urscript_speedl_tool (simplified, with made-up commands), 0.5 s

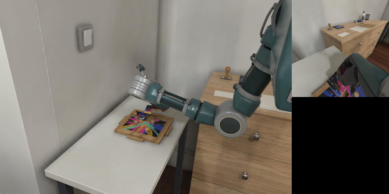R 63 473 913, -13 78 61, 98 0 21, 3, tips 15 35 124, 16 59 125, 7 45 63, -10 42 56, -22 42 51. Base. Camera 550, 1 43 90, 100 -3 0

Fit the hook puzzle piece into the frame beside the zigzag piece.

speedl(in_tool([-0.054, 0.008, 0.021, -0.14, -0.01, 0.18]), a=5)
rq_move(255)
set_thumb([0.000, 0.000, 0.000])
set_index([0.000, 0.000, 0.000])
set_middle([0.000, 0.000, 0.000])
set_ring([0.000, 0.000, 0.000])
set_little([0.000, 0.000, 0.000])
set_base([0.000, 0.000, 0.000])
